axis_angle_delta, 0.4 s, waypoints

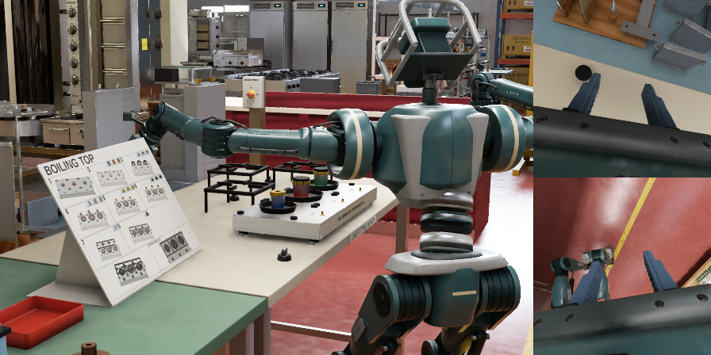R 385 -362 1010, -1 -1 -100, -1 -100 1, 58. L 484 740 978, 33 56 -76, 83 -55 -4, 59. Base. Camera -1756 911 1362, 95 -26 -18, -26 -97 0

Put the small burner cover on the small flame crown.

right position: 0.0 0.0 0.0
left position: -5.4 7.1 -7.6; rotation: 0.32 -0.43 0.84 8.3
base: 0.0 0.0 0.0
